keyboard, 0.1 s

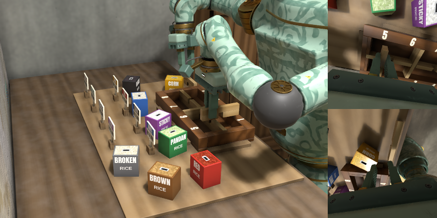R 74 451 1292, 6 98 -20, 77 8 63, 28. L 119 454 951, 0 100 -1, -35 1 94, 11. Base. Camera 541, 0 42 91, 100 1 0

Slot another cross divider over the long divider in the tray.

R> w13 e4 l1 L> a4 f5 w7 x11
